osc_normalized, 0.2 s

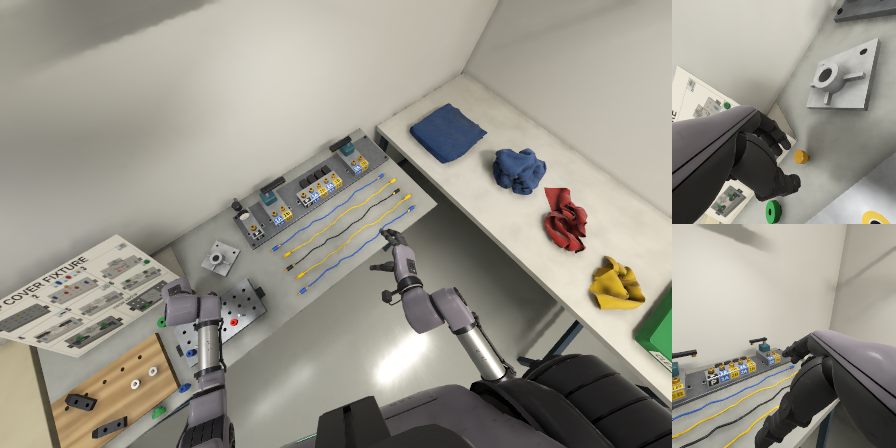R 342 -196 1091, 57 32 -75, 75 -57 33, 96, tips 15 -12 123, 26 105 124, 5 106 125, -16 106 122, -40 102 103. L 423 470 926, -12 34 -93, -95 -31 0, 36, tips 15 -21 125, 23 -72 126, 5 -72 126, -11 -40 66, -27 -38 59. Base. Camera 214 -17 1765, 35 -11 -93, -30 -95 0

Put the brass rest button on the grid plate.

[0.000, 0.000, 0.000, 0.000, 0.000, 0.000, -1.00, 0.000, 0.000, 0.000, 0.000, 0.000, 0.000, 0.000, 0.000, 0.000, 0.000, 0.000, 0.000, 0.000, 0.000, 0.000, 0.080, 0.075, -0.066, 0.029, 0.009, 0.030, 0.24, 0.000, 0.000, 0.000, 0.000, 0.000, 0.000, 0.000, 0.000, 0.000, 0.000, 0.000, 0.000, 0.000, 0.000, 0.000, 0.000, 0.000, 0.000]
